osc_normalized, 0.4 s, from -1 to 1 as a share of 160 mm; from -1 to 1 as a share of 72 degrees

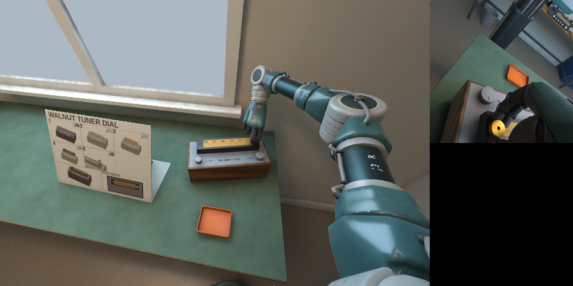R 552 -300 956, 1 0 -100, -86 51 -1, 19, tips 15 32 124, 24 66 125, 5 65 126, -10 44 56, -22 42 51. Base. Camera 132 -24 1433, 66 -17 -73, -26 -97 0

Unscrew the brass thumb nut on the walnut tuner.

[-0.009, -0.013, 0.003, 0.001, -0.004, -0.571, 0.46, -0.003, -0.030, 0.002, 0.002, 0.027, 0.003, 0.000, 0.030, 0.000, 0.000, 0.000, 0.000, 0.000, 0.000, 0.000, 0.000, 0.000, 0.000]
